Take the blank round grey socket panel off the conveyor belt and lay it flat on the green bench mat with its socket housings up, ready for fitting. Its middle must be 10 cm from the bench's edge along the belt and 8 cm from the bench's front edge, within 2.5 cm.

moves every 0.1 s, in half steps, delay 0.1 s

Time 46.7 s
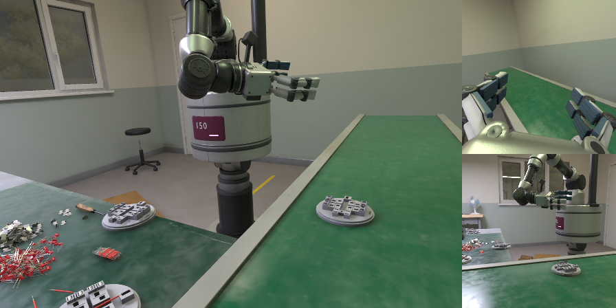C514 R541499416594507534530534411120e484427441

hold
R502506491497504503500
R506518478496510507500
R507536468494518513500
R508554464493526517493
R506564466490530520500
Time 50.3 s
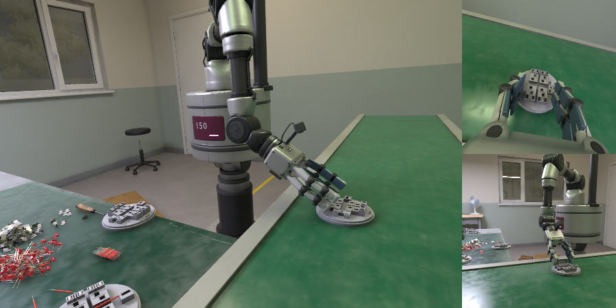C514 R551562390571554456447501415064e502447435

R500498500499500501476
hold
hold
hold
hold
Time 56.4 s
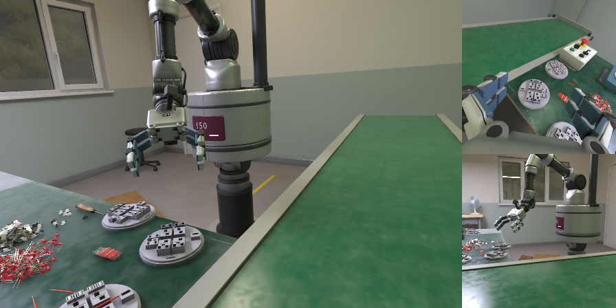C514 R464536378511555417401500487119e463420449

hold
hold
hold
hold
hold
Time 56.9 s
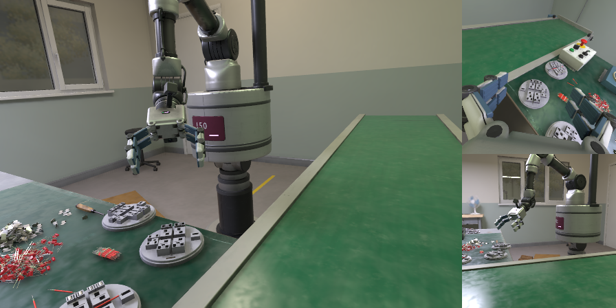C514 R464535378511555417401500487119e463420449

hold
hold
hold
hold
hold
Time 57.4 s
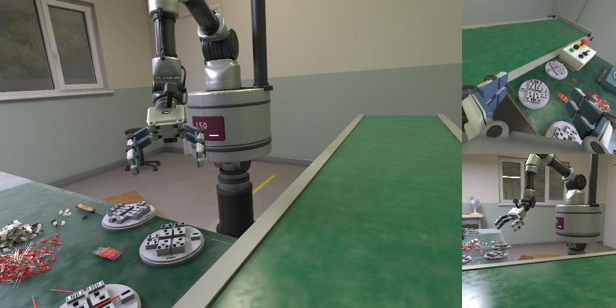C514 R464535377511555417401500487119e463420449

done
